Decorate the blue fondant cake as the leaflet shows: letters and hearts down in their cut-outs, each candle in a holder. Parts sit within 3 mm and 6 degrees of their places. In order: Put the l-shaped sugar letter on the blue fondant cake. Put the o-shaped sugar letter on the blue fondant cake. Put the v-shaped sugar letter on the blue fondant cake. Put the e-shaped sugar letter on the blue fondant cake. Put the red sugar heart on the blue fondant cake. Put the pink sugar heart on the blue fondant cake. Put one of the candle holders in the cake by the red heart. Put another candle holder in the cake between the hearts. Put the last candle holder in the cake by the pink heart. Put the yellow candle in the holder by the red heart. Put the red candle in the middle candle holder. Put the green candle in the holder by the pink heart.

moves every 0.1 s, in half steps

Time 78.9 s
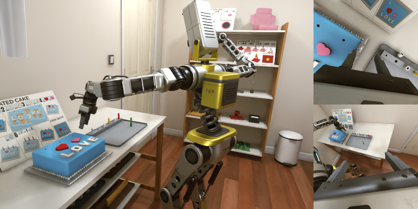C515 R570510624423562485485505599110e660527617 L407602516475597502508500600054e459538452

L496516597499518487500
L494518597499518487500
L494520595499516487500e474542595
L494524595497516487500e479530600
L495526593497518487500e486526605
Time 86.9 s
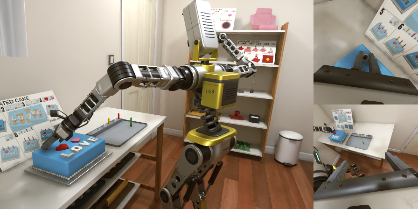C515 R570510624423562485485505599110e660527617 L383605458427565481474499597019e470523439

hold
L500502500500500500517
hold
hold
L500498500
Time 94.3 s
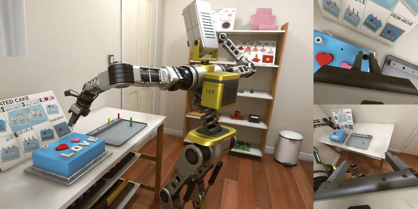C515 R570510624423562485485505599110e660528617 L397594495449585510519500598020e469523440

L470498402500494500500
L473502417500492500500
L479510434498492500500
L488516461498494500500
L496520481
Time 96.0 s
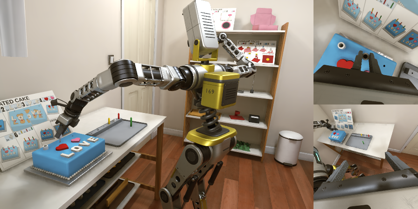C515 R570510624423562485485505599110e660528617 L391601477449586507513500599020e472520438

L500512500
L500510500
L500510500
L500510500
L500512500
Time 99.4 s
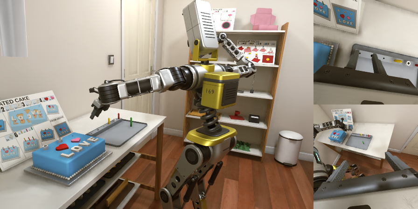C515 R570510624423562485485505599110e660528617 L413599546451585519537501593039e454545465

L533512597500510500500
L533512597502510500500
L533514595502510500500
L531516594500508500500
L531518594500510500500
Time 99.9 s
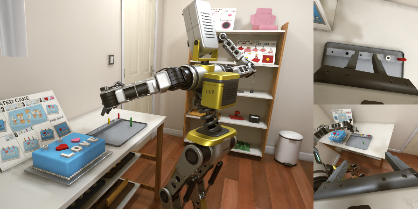C515 R570510624423562485485505599110e659528617 L422603573453585523545500589039e451555488

L533524595500510500500
L532528591502510500500
L525530575502510500500
L517532555500510502500
L510530531500508500500
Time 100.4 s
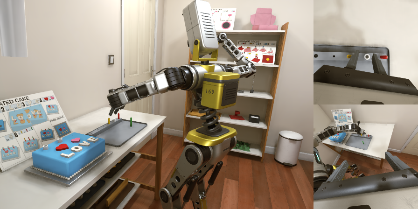C515 R570510624423562485485505599110e659528617 L430611595455585528553501585039e454561508

L506524511502506500500
L502516502
L500508500
hold
hold
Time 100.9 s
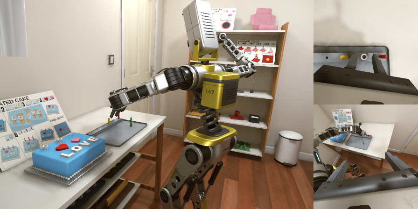C515 R570510624423562485485505599110e660528617 L430614597456585530556500583039e455563509

hold
L500508498
L501518496
L500524498498500498500
L500522500
L500518500500500500500
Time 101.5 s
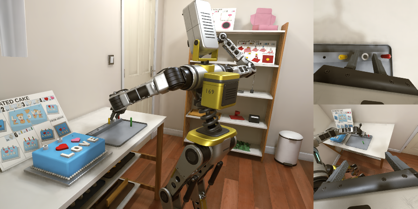C515 R570510624423562485485505599110e660528617 L430619596457585529556500583039e456565509

L500512500
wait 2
L500500500
hold
L500500500500500500461
hold
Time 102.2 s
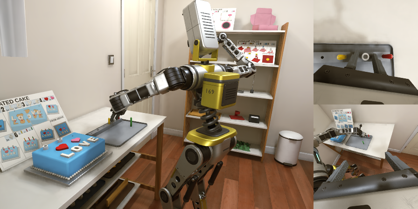C515 R570510624423562485485505599110e660528617 L430620596456585529556500583037e456565509

hold
hold
hold
hold
L500490500
L500478500
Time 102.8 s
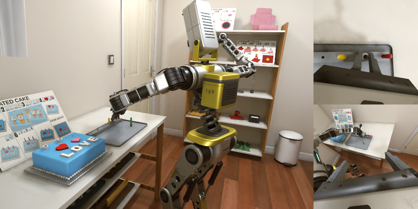C515 R570510624423562485485505599110e660528617 L430619596456585529556500583019e456565509

L500466500
L498458498
L495446487500498500500
L490438471500496500500
L483438447500494500500
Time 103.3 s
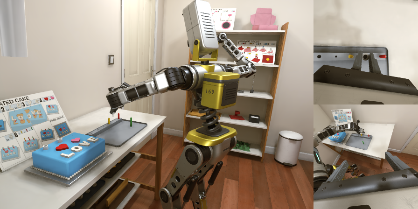C515 R570510624423562485485505599110e659528617 L429605592455585529554500584019e453560505

L475444423500492500500e480466430
L470452408500492500500e483464417
L468462401498492500500e490466412
L468472401498490498500
L466478401500490498500
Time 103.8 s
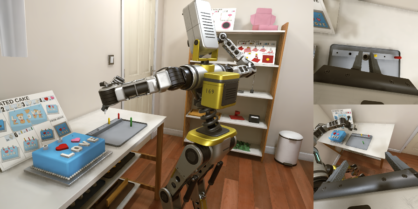C515 R570510624423562485485505599110e660527617 L421594566454585525547500588019e450551483

L467484397500492500500
L467486397500492500500
L467488397500492500500
L467492397498492500500
L467496397498492500500
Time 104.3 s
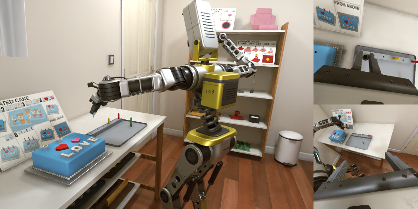C515 R570510624423562485485505599110e660527617 L411590537452585521540500592019e456540458

L466498399500492500500
L467500397500492500500
L467504397500492500500
L467508397500492500500
L468514399500492500500
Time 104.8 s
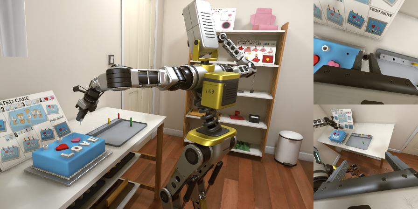C515 R570510624423562485485505599110e660527617 L402591508450585517533500595019e467526442

L473518415500492500500
L479520436500492500500
L486522460498494500500
L494522480498496500500
L499516494
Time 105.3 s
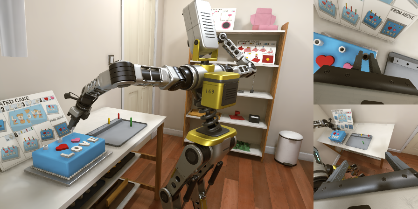C515 R570510624423562485485505599110e660527617 L398597495450585514527500596019e471521439

L500508500
hold
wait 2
L500502500
L500506502502498500500
L500510502
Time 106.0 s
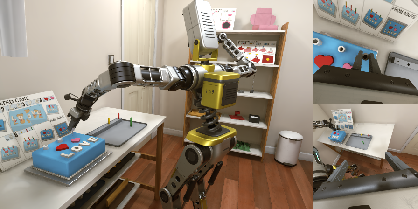C515 R570510624423562485485505599110e660527617 L398598496449585514527500596019e470522439

L500512502
L500512500
L500510500
L500510500
L500512500
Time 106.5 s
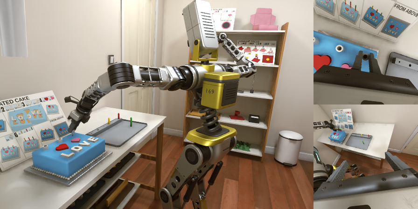C515 R570510624423562485485505599110e660527617 L398601496449585514527500596019e470523440

L500512500
L500512502
L500512502
L502512500
L502510500
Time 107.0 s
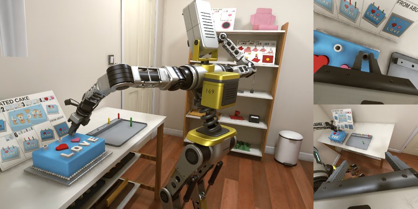C515 R570510624423562485485505599110e660527617 L398605496449585514527500596019e469524441

L500508500
hold
hold
L500500502
L500500502500500500517
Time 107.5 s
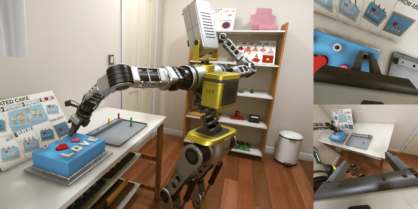C515 R570510624423562485485505599110e660527617 L398606496449585514526500596020e468524441

hold
hold
hold
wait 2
L500488500
L502474502
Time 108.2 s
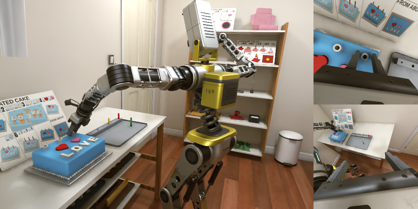C515 R570510624423562485485505599110e660527617 L398604496449585514527500596036e469524441

L506466520500502500500
L514468542500504500500
L521476566500506500500
L527484585500506502500
L529490596500506500500
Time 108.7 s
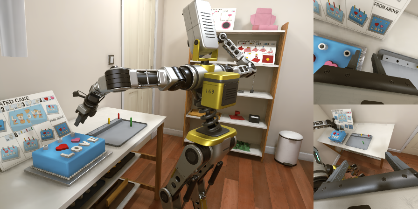C515 R570510624423562485485505599110e660527617 L403597513449585516531500595036e466527443

L529496596500506500500
L531500596500506500500
L531502596500506500500
L531504596500506500500e466544562
L529504596500506502500e469540567
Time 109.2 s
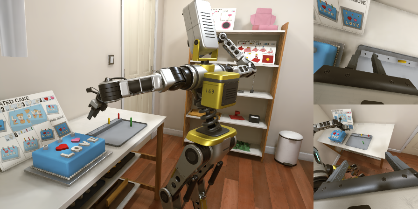C515 R570510624423562485485505599110e660527617 L412597540450585519536500593036e457541457

L529506596500506502500e472540574
L531510594502506500500
L529512594502506500500
L531514594500506500500
L531518594500506500500
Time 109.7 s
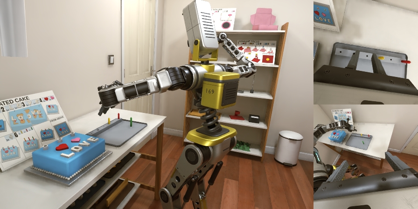C515 R570510624423562485485505599110e660528617 L420600566451584522542500591036e451552479

L528520592500506500500
L523524576500508502500
L519526557502508502500
L511524533
L505522513500502500500
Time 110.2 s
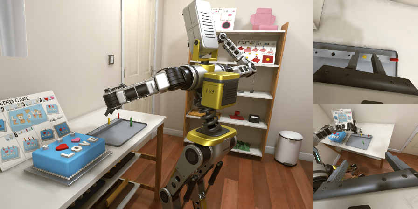C515 R570510624423562485485505599110e660528617 L425607582452584525546500589036e452558496

L501516504500502500500
hold
L500502500
hold
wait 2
L500508498500500498494
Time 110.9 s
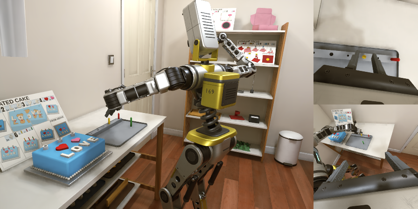C515 R570510624423562485485505599110e660528617 L425608582452584525547500588036e452559496

L500520498
L500534498
L500544500
L500538500
L500526500
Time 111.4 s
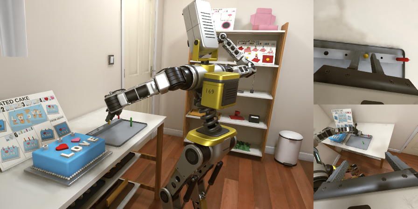C515 R570510624423562485485505599110e660528617 L425617582453584525547500588030e453562497

L500514500
hold
hold
hold
L500498500500500500470
hold
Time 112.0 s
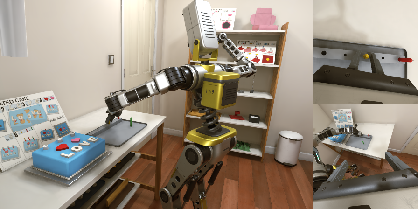C515 R570510624423562485485505599110e660528617 L425619582453584525547500588026e454563497

L500500500
hold
hold
hold
L500490500
L500478500
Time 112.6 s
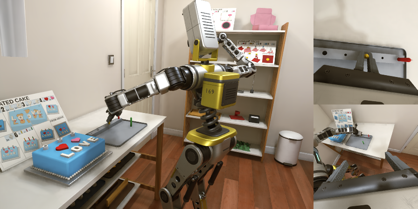C515 R570510624423562485485505599110e660528617 L425617582452584525547500588011e454563497

L500466500
L499462496500498500500
L491458476500496500500
L482458449500492500500e489470457
L475462425500488500500
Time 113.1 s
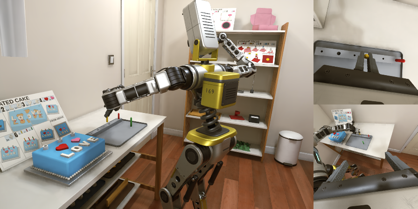C515 R570510624423562485485505599110e660527617 L422607574451584524543500590011e451558491

L470464412500484500500
L469468406500484500500
L467472403498484500500
L467474403498484500500
L468474401500484500500
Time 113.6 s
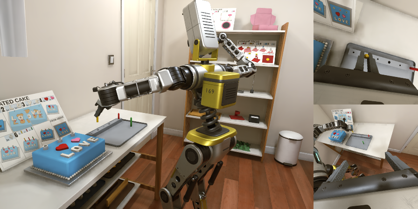C515 R570510624423562485485505599110e660527617 L414598548448584516529500596011e452548470

L466476401500484500500
L466478401500484498500
L467478403500484498500
L468480401498484500500
L468480401498484500500
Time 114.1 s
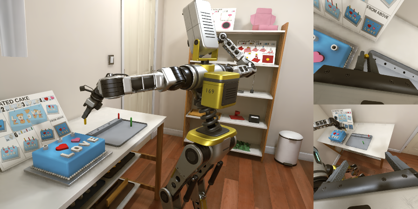C515 R570510624423562485485505599110e660527617 L404592520447584507514500599011e460536451

L466482401500484500500
L466482401500484500500
L468484399500484500500
L466486399500484500500e533470468
L466488399500484500500
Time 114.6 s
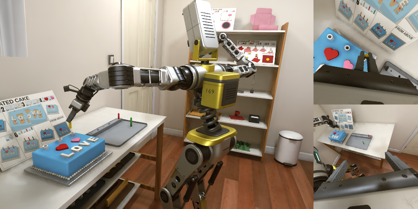C515 R570510624423562485485505599110e660527617 L395588492446584500498499600011e469524440

L466490401500484500500
L468492399498484500500
L468496399498484500500
L467502403500484500500
L472510419500484500500
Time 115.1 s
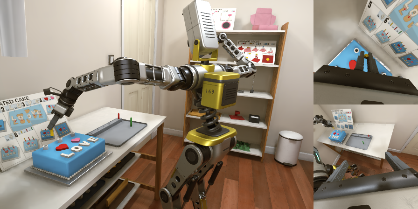C515 R570510624423562485485505599110e660528617 L386587465447585491483500599011e475519436

L479518436500484502500
L487520463500488502500
L495522485500492500500
L499516496
L500508498500498500500
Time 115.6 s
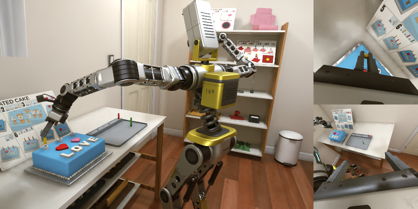C515 R570510624423562485485505599110e660528617 L384592457448584487475500597011e474520437

L500502500
hold
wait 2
L500502500
L498506502
L498510502500500498500
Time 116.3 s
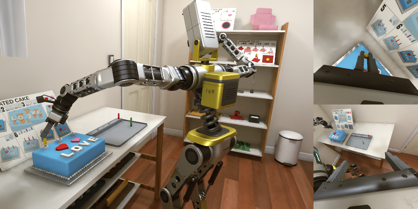C515 R570510624423562485485505599110e660528617 L384593458448584487474500597011e474520437

L500512502
L500512500
L500510500
L500510500
L500512500
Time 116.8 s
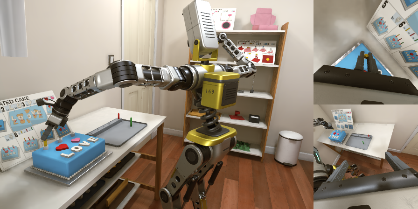C515 R570510624423562485485505599110e660528617 L384596458449585487474500597011e473521438

L500512500
L500508500
L500504500
L500502500
L500502500
hold
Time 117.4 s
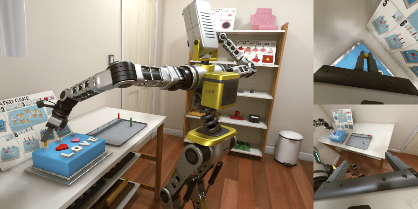C515 R570510624423562485485505599110e660528617 L384597458449585487474500597011e472521438

hold
L500500500500500500516
hold
hold
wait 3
L500490500500500500503
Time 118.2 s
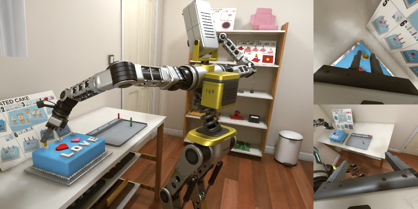C515 R570510624423562485485505599110e660528617 L384597458449585487474500597027e472521438

L500478500
L500466500
L501460504500502500500
L508460522500506500500
L515462546500512500500
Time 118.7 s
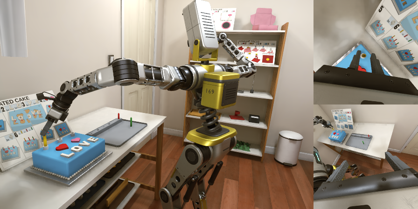C515 R570510624423562485485505599110e660528617 L384589460448585488476500597030e474519437

L525476573500518500500e503504496
L533492595500520500500
L535500605500522500500
L537504606500522500500
L537506604500522500500
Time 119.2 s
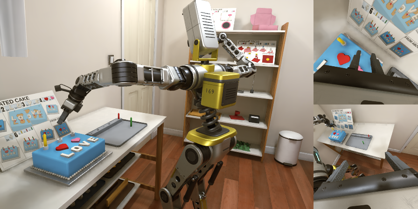C515 R570510624423562485485505599110e660527617 L393586485447585498495500600030e472521438

L537508604500522500500
L535510605500522500500
L535510605500522500500
L537510604500522500500
L537512604502522500500
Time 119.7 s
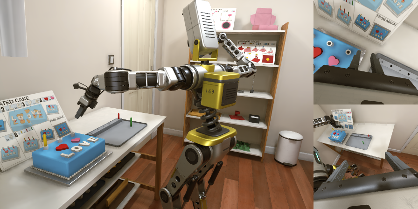C515 R570510624423562485485505599110e660527617 L403588514447585508517500599030e464530446

L537512604502522500500
L537512604500522500500
L535512604500522500500
L535512604500522500500
L537514604500522500500e473536570
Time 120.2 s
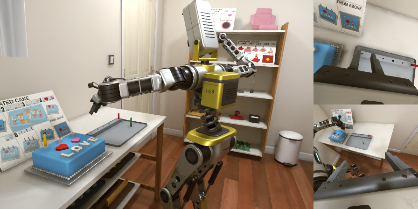C515 R570510624423562485485505599110e660527617 L413591543450584520537500593030e455543462

L537516604500524500500
L535516604502522500500
L538518602502522500500
L538518602500522502500
L535518604500522500500
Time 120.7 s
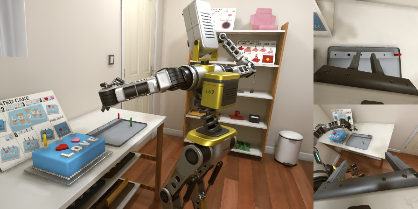C515 R570510624423562485485505599110e659528617 L423596572455584530556500583030e450553484

L535518604502522500500
L538522602502522500500
L538524600500522500500
L535524597500522500500
L529526584502522500500
